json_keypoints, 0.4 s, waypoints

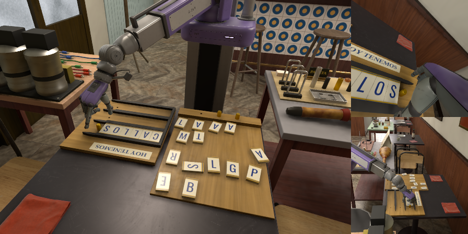R 653 -277 67, 0 0 -100, 96 -28 0, 62, tips 14 -8 122, 16 102 119, 6 36 87, -9 31 78, -18 32 70. Base. Camera 1223 161 545, -80 -21 -57, -28 96 3
{"arm": {"points": [652.5, -277.3, 187.4, 613.4, -265.4, 67.3, 692.5, -288.5, 67.5], "thumb": [14.4, -8.3, 121.9], "index": [15.8, 101.9, 118.9], "middle": [6.3, 36.3, 87.2], "ring": [-8.7, 31.4, 78.3], "little": [-18.2, 32.3, 70.3]}, "base": [0.0, 0.0, 0.000]}

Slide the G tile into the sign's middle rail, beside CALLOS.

{"arm": {"points": [660.6, -208.1, 187.7, 631.5, -193.4, 68.2, 687.0, -220.8, 67.3], "thumb": [15.2, 7.6, 116.4], "index": [15.2, 87.5, 116.7], "middle": [6.4, 36.4, 87.7], "ring": [-8.4, 31.2, 78.1], "little": [-17.7, 31.8, 70.6]}, "base": [0.0, -0.2, 0.000]}
